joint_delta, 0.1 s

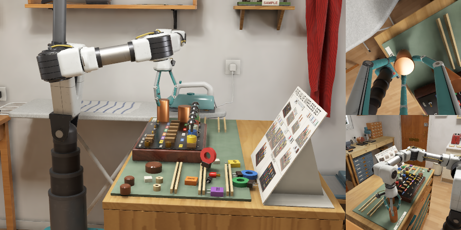R joints 104 -8 -90 80 -80 91 -34, 391 241 106, 0 0 -100, 53 -85 0, 52, tips 0 -30 205, 29 18 205, -28 17 205. Torso joints 313. Base. Camera 619 -1799 527, -9 97 -23, 100 9 1

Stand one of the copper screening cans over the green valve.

R501500501499501502499485t500520496i479484495m521485495 B500500500
